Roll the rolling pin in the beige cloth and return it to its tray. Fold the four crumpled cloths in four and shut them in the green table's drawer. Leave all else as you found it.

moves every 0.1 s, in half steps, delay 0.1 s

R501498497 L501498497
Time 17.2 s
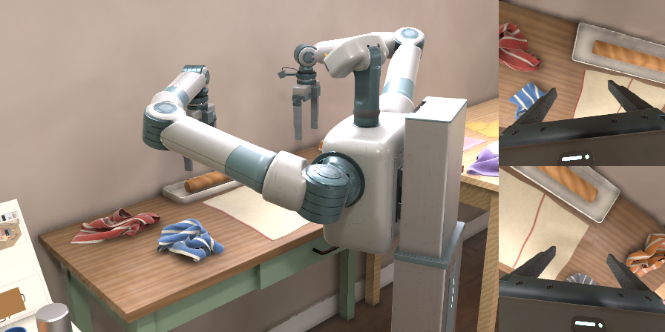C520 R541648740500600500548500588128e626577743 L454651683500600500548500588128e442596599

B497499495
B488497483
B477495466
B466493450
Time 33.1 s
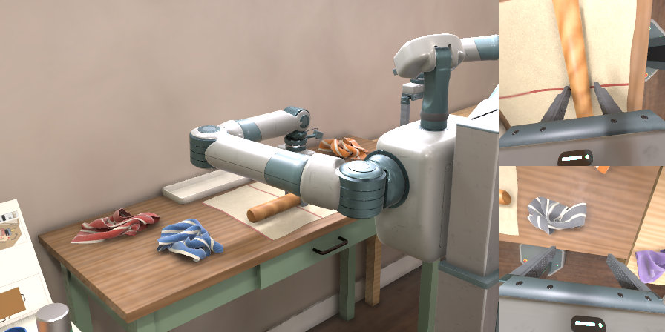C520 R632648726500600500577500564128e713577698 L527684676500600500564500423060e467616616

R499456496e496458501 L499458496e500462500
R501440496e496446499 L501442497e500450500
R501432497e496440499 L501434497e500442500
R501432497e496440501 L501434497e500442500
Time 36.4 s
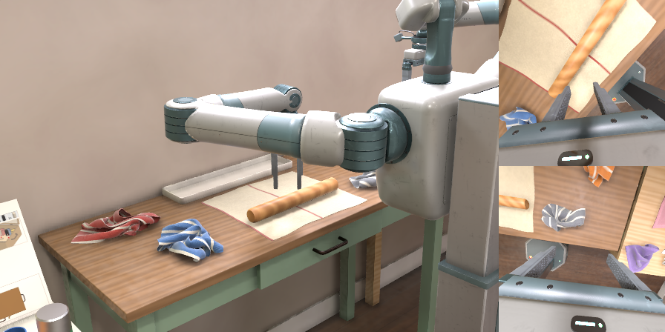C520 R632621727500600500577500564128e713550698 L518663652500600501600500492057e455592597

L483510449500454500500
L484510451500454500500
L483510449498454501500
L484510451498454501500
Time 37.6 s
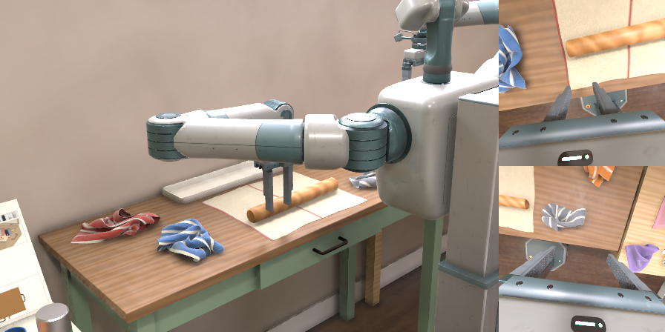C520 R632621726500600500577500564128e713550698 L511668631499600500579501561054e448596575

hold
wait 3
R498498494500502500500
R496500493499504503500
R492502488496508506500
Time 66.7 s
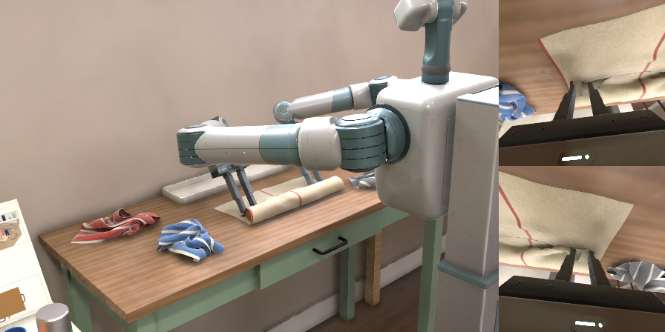C520 R546682706536582455578500563032e606611728 L490682660536582455578500563032e461612606

R494480508 L494480508
R489472512 L489472512
R485462518501500502503 L487462517502500499504e509470520
R482456521 L484454522e512454530
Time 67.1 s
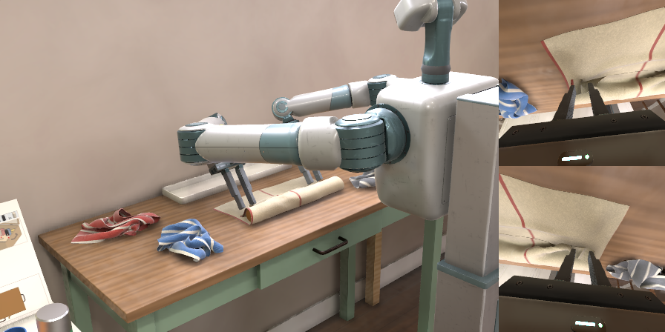C520 R545679707536582455578500563035e604610727 L489679662536582455578500563036e462611607

R485460520e474474492 L485458520e511454528
R492472513e481482494 L490472514501500502500
hold
hold
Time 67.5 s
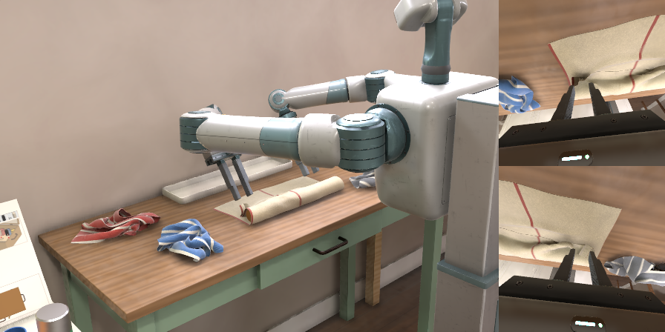C520 R542674710536582455578501563035e602606727 L486674665536582456578500563036e463604610

hold
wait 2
R504492499504494501504 L501492497503504503503
R504484501512488504512 L501484497507510508511
R505474503520478508500 L502472499512520517500
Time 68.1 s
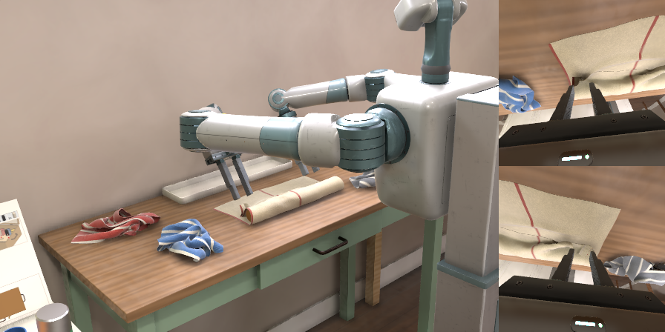C520 R542673711536583457577500564047e602606727 L486673665535583456578500562047e463603610

R508464504525472511507 L500464500516528522507
R508460504529468512500 L501460502519532525500
R508458506530466513507 L501460502519534527507
R506462506532466515500 L501460502521534527500
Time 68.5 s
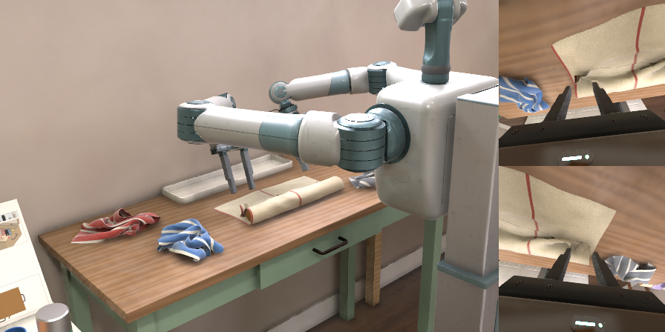C520 R543668711536589474566495575061e603599728 L486668665518589459586505550061e462597609

R505464509532466515508 L501462504521534527508
R504468507532466513500 L501466504519534527500
R502470508530466513506 L501470504519534527506e501458496
R502474506530466513500 L504474505519536527500e504458499
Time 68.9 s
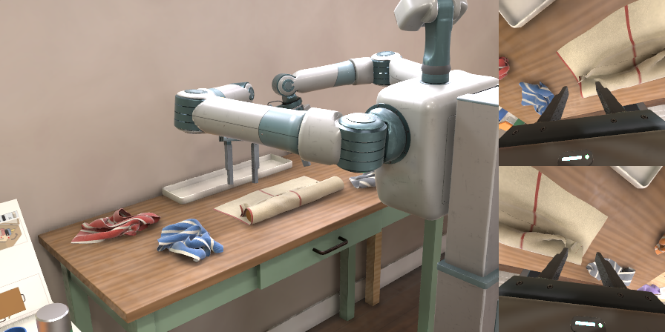C520 R544663713532595497552485584075e606592729 L486663666497595468593515534075e461589607

R502476506530466513505 L504478505519536527505
R501480502532466513500e508466499 L506480504519536527500
R498480501532466513506 L508480504521534527506
R497480497532466515500 L508480504521534527500
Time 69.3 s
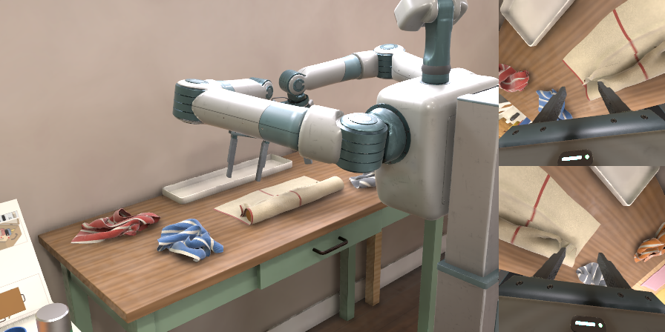C520 R544659714523596519536474589086e608586729 L486659667477595481595527517086e461583606

R496480495530466515505 L510480505521534525505
R495480491530466513500 L513480506519534525500
R492482490530466513506 L515480506519534527506
R492482488532466513500 L516482505519534527500
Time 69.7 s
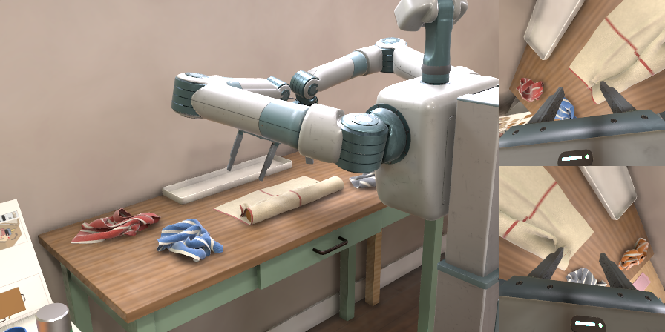C520 R543656713510592538522461589097e609581729 L488656668461592498592539503097e461579605

R489480487532464513505 L515482506519534527505
R489480485532464513500 L515482506519534527500
R488480483530466513506 L516482505519534527506
R489484485530466513500 L516482505519534527500
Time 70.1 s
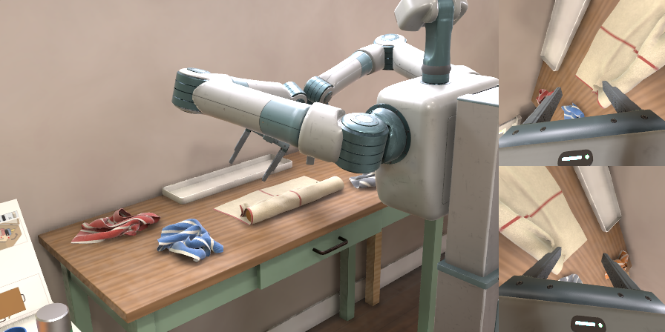C520 R541653711494584554508446584108e608578728 L490654669448584517584553491108e462576605

R488484483530466515505 L519482506521536527506
R488484483532466515500 L517482507521536527500
R487482481532466515506e485492494 L520484508521534527505e504496507
R486484482532466513500 L517484507519534527500
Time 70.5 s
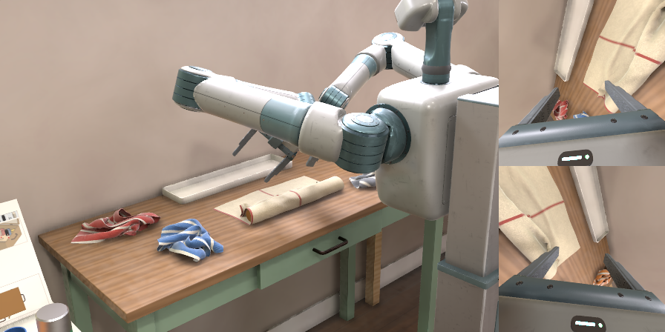C520 R539651709476572565498433574119e607577727 L492651671442572537572567483119e462575606

R486484482530466513506 L518484509519534527506
R486486483530466513500 L518486509519534527500
R486486483530466513503 L516486510519534527504
R487488485532466513500 L516488510519534527500
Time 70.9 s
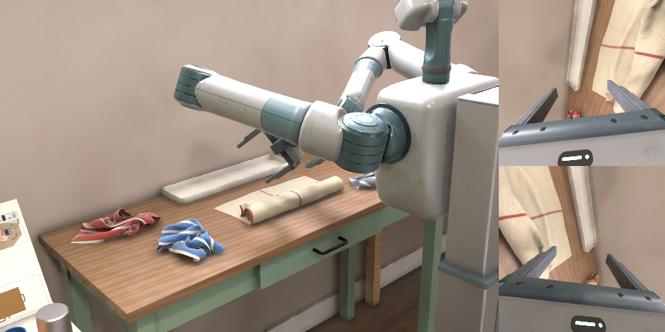C520 R536649706458558570491421560128e604577726 L495649672440558555557579478128e463575607

R487490485532464513500 L514490510521534527500
R487496487532464515500e496512499 L514496510519534525500
R489500487530466513500 L509498508514524518500
R492502490520476510500
